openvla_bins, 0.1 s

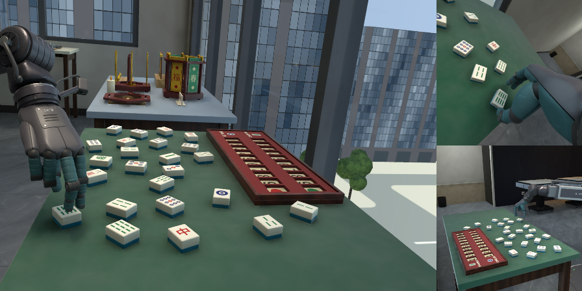R -239 73 581, -10 95 29, 67 28 -69, 57, tips 15 12 122, 23 84 123, 6 83 123, -9 31 78, -19 32 70. Base. Camera 306, 9 -96 -28

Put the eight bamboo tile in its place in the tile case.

128 134 130 128 128 128 119 128 131 128 128 125 128 128 125 128 128 128 128 128 128 128 128 128 128
